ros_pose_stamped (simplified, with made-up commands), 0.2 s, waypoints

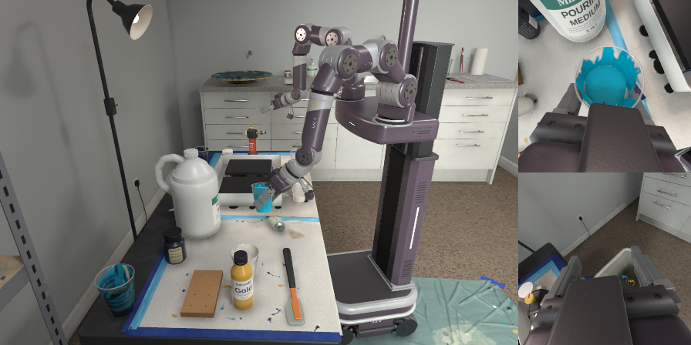R 359 -547 212, 57 -68 -46, -77 -64 0, 86. L 526 281 107, 57 -26 -78, -63 -75 -21, 63. Base. Camera 682 1255 648, -13 -90 -41, -99 15 -2
right_pose: {position: {x: 0.3587, y: -0.5471, z: 0.2124}, orientation: {x: 0.776, y: -0.361, z: 0.468, w: 0.221}}
right_gripper: {position: 0.0862}
left_pose: {position: {x: 0.5264, y: 0.2813, z: 0.1074}, orientation: {x: 0.874, y: -0.354, z: 0.331, w: 0.017}}
left_gripper: {position: 0.0635}
base: {forward: 0.0000, left: 0.0000, turn_left: 0.000}

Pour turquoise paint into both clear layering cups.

right_pose: {position: {x: 0.3585, y: -0.5474, z: 0.2129}, orientation: {x: 0.776, y: -0.361, z: 0.468, w: 0.221}}
left_pose: {position: {x: 0.4874, y: 0.2420, z: 0.1153}, orientation: {x: 0.832, y: -0.453, z: 0.319, w: 0.012}}
left_gripper: {position: 0.0619}
base: {forward: 0.0003, left: 0.0000, turn_left: 0.000}
